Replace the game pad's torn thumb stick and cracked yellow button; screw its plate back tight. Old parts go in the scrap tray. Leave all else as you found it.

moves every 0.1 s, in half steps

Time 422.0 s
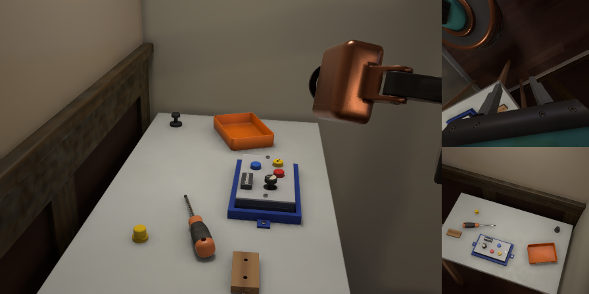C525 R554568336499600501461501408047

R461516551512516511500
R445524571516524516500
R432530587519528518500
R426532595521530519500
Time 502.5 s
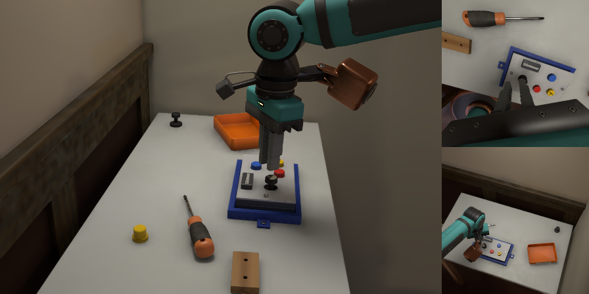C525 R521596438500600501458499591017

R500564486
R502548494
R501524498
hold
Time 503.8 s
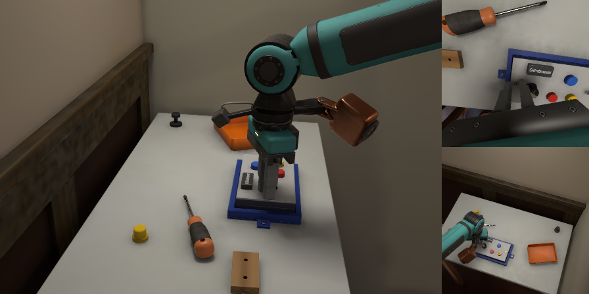C525 R521608436500600500477500597017

R503506499500526500500
R502502501500516500500
hold
hold
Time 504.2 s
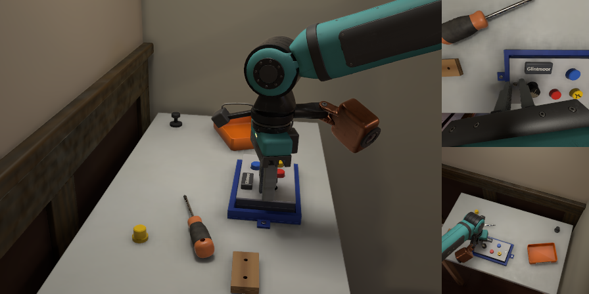C525 R521608436500600500487500599017

hold
R501498498502500501483
hold
hold
hold
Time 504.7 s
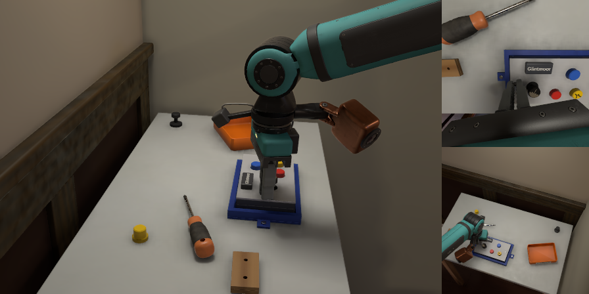C525 R521608436500600500487500599007

R503498499500486500500
R503498499500466500500
R503498499500432500500
R503498499500402500500
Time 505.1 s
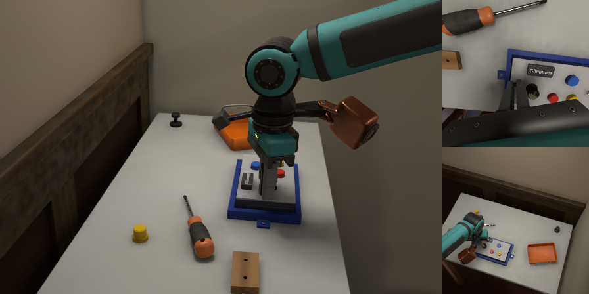C525 R521608436500600500469500595007

R503498499500378500500
R503498499500370500500
R503498499500366500500
R503498499500366500500
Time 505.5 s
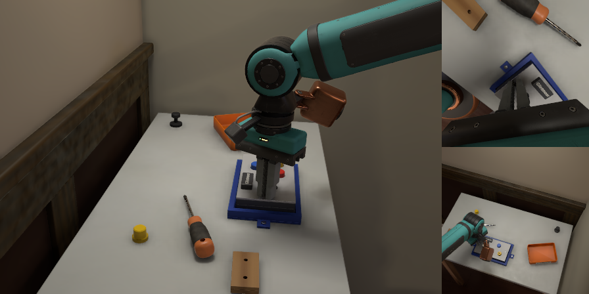C525 R521608436500600500412500547007

R503498499500366500500
R503498499500366500500
R503498499500366500500
R503498499500366500500
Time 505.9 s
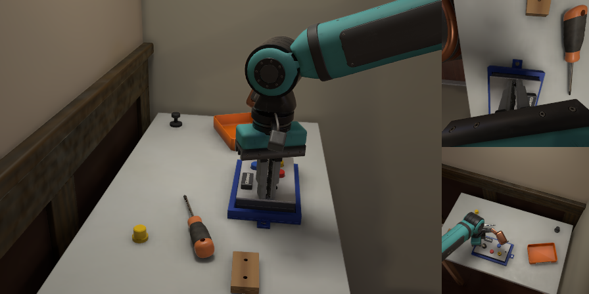C525 R521608436500600500406500467007

R503498499500366500500
R503498499500366500500
R503498499500366500500
R503498499500366500500
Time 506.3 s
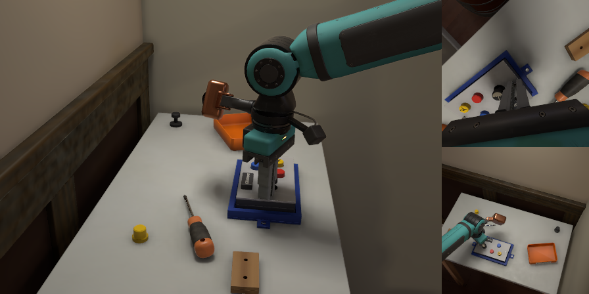C525 R521608436500600500461500408007

R503498499500366500500
R503498499500366500500
R503498499500366500500
R503498499500366500500
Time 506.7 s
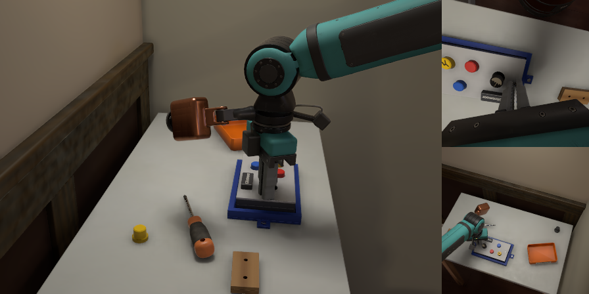C525 R521608436500600500541500409007

R503498499500366500500
R503498499500366500500
R503498499500366500500
R503498499500366500500
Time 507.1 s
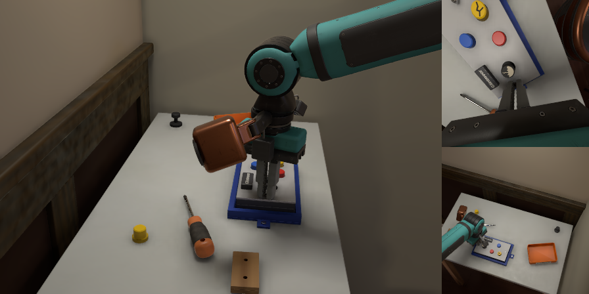C525 R521608436500600500595500468007

R503498499500366500500
R503498499500366500500
R503498499500380500500
R503498499500402500500
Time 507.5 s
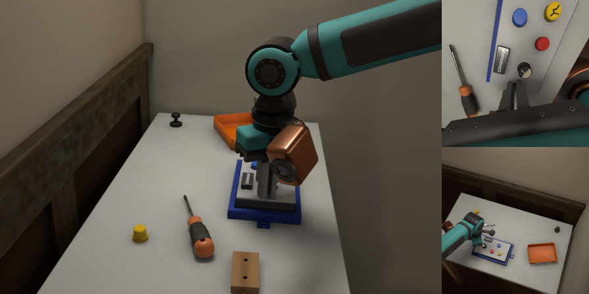C525 R521608436500600500588500547007

R503498499500434500500
R503498499500464500500
hold
hold
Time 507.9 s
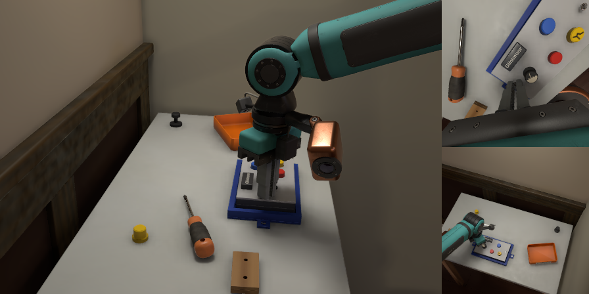C525 R521608436500600500570500571007

hold
R503498499500502500510
hold
hold
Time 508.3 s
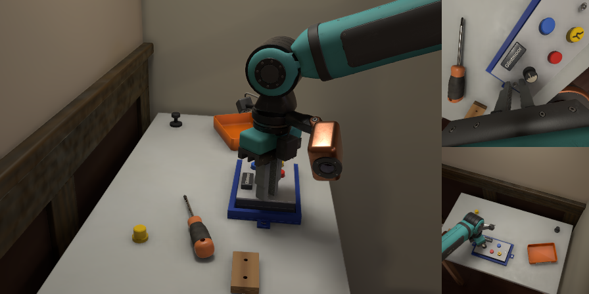C525 R521608436500600500571500571017

hold
R500498500500504500500
R500498500500522500500
R500498500500548500500
R503498499500584500500
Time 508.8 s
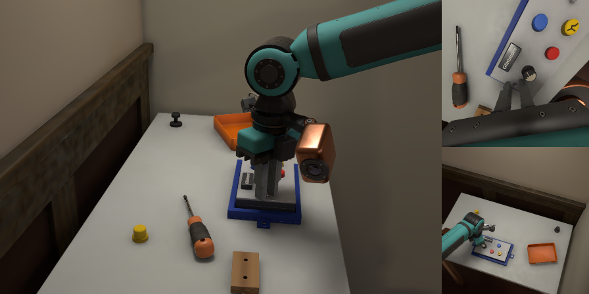C525 R521608436500600500582500557017

R503498499500612500500
R503498499500630500500
R500496500500634500500
R500496500500634500500
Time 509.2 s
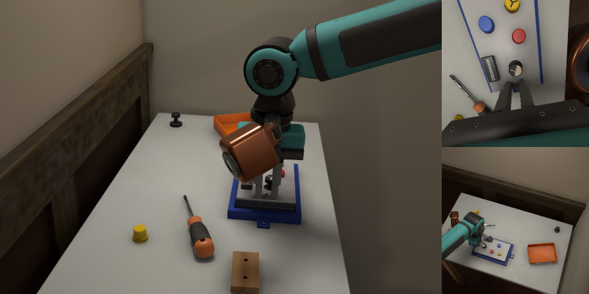C525 R521608436501600500599499484017

R503496499501634503500
R503498499501634503500
R503498499502634501500
R501498498500634500500
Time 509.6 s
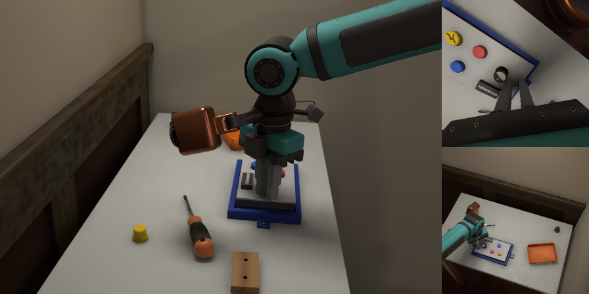C525 R521608436501600500555499416017

R501498498500634500500
R503498499502634501500
R503498499502634501500
R502498501502634501500
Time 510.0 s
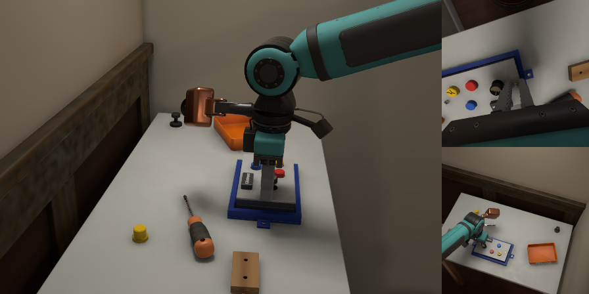C525 R521608436500600499476500403017

R500498500500634500500
R500498500500634500500
R501498498501634498500
R503498499501634498500
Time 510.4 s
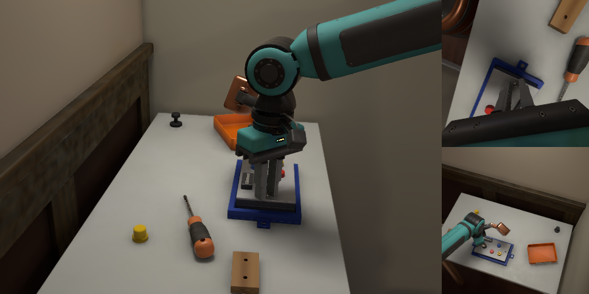C525 R521608436500600499412500452017

R503496499501634498500
R502498501500634500500
R500498500500634500500
R501498498500634500500
